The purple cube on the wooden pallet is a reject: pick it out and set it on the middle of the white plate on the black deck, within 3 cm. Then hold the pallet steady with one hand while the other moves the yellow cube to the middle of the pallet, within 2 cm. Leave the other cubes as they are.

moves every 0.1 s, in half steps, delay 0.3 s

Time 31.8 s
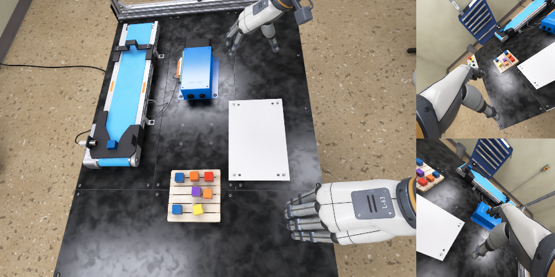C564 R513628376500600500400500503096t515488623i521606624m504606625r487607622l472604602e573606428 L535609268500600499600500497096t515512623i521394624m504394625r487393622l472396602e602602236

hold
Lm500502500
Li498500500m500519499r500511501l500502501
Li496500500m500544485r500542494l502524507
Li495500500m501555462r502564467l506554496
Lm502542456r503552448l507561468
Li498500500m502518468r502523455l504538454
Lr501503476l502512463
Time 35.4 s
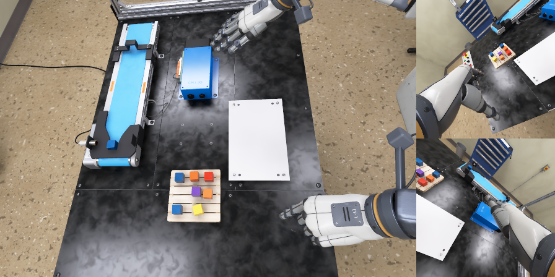C564 R513628376500600500400500503028t556604575i526640601m505653602r483645598l460623585e571617423 L535632268500600499600500497072t515512623i516394624m506456575r490460566l478462560e602625236

Re500512490 L500532500e500530500
Re500512490 L500528500e498530500
Re500510492 L500522500e498526502
R500500500e500506494 L500516500e500518500
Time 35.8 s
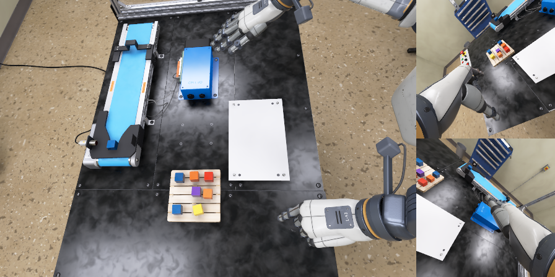C564 R513628376500600500400500503028t556604575i526640601m505653602r483645598l460623585e570619421 L535640268500600499600499497072t515512623i516394624m506456575r490460566l478462560e602632236

Re500506496 L500512500e500512500
hold
L500502500
hold
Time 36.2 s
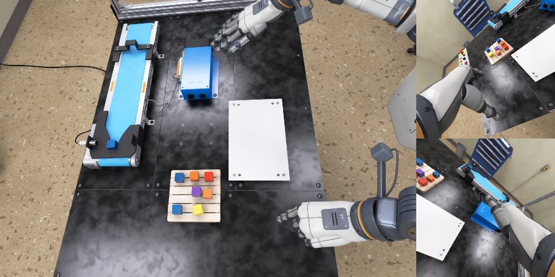C564 R513629376500600500400500503028t556604575i526640601m505653602r483645598l460623585e570621419 L535644268500600499600500497072t515512623i516394624m506456575r490460566l478462560e602637236

hold
L498502500t500499500i500501500
L490504504498506502500t500488501i500511501
L482506508494514506500i500512501
L474506512490520508500t500485501i500515501
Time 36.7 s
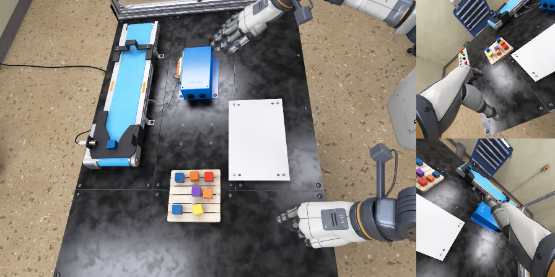C564 R513628376500600500400500503028t556604575i526640601m505653602r483645598l460623585e570621419 L535644268500600499600500497071t515512623i516395624m506456575r490460566l478462560e602637236

L468508514490524508500t500487500i500514500
L464510516488526510500t500486500i500514500
L460512518488530512500t500487500i500512500
L460510518488530512500t500488500i500512500
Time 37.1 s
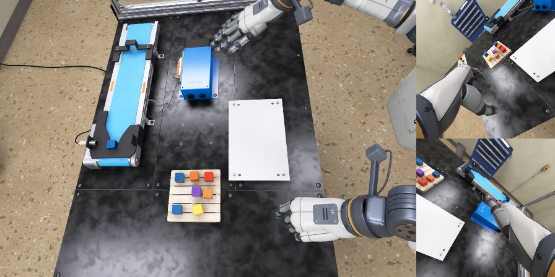C564 R513628376500600500400500503028t556604575i526640601m505653602r483645598l460623585e570621419 L529645270495600494599504483046t515495624i516413625m506456575r490460566l478462560e599638237

L460510518486530512500t500490500i500505500
L460512518486530512500t500493500i500504500
L460512518488530512500t500498500i500503500
L460510516488530512500t500501500i500501500
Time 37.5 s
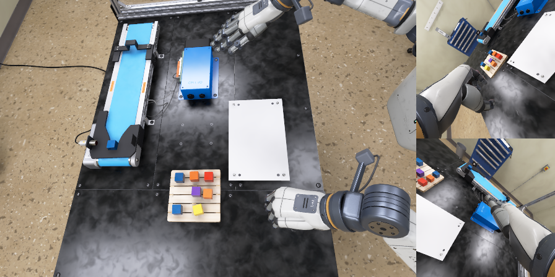C564 R513628376500600500400500503028t556604575i526640601m505653602r483645598l460623585e570621419 L521647274486598487593509463026t515482624i516426625m506456575r490460566l478462560e596639239

L460510516486530512500t501491498i501511498m500500498r500500498l501499499
L460512518486530512500t500499500i499500500m500501500r500500499l501499500
L460512516488530512500t501490498i501509498m500500498r500500499l501499499
L460512516488530512500t499503501i499496501m500500501r500500501l500500501
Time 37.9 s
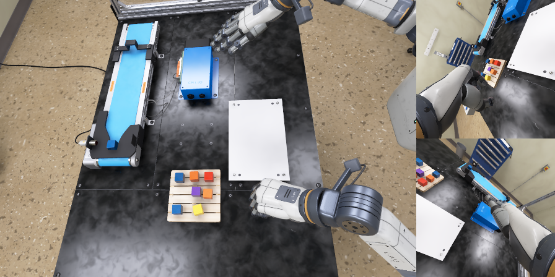C564 R513628376500600500400500503028t556604575i526640601m505653602r483645598l460623585e570621419 L511650278473594482579511439019t515477624i516430625m506456574r490460566l478461560e590642243

L460512516488530512500
L460512516486530512500
L458510516486530514500
L458510516486530514500t500501500l500500499
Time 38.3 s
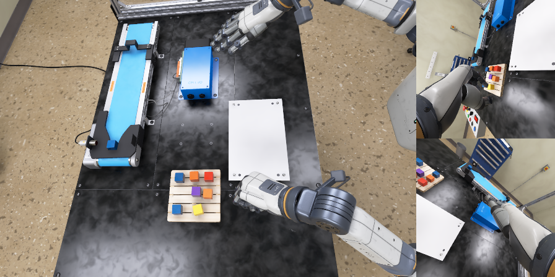C564 R513628376500600500400500503028t556604575i526640601m505653602r483645598l460623585e570621419 L501652281460590481562511422015t515474624i516432625m506456574r490460566l479461560e585644246

L460512516488530512500
L458512516488530512500
L458514516486530512500
L456516516486530512500
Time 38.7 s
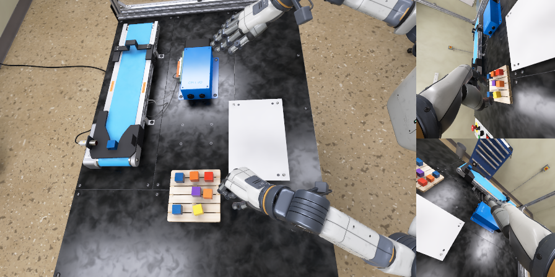C564 R513628376500600500400500503028t556604575i526640601m505653602r483645598l460623585e570621419 L492655285448584483541507409018t515476624i515430625m506456574r490460566l478461560e579645252

L452518518486530512500
L450522518488528510500
L452526518488524510500
L458526516492518508500
